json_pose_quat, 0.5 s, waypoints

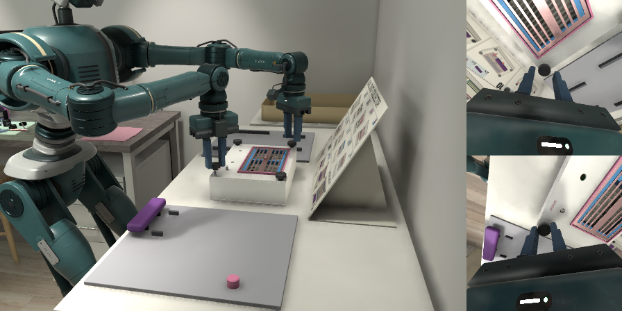R 478 -78 100, 0 0 -100, 71 71 0, 25. L 617 193 103, 0 0 -100, -71 70 0, 36. Base. Camera 850 -1033 462, -31 90 -32, 95 32 -2
{"right": {"position": [0.478, -0.078, 0.100], "rotation": [0.001, -0.382, -0.924, -0.001], "gripper": 0.025}, "left": {"position": [0.617, 0.193, 0.103], "rotation": [0.001, -0.386, 0.922, -0.001], "gripper": 0.036}, "base": [0.000, 0.000, 0.000]}

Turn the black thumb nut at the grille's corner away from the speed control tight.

{"right": {"position": [0.479, -0.078, 0.094], "gripper": 0.000}, "left": {"position": [0.617, 0.192, 0.089], "gripper": 0.000}}
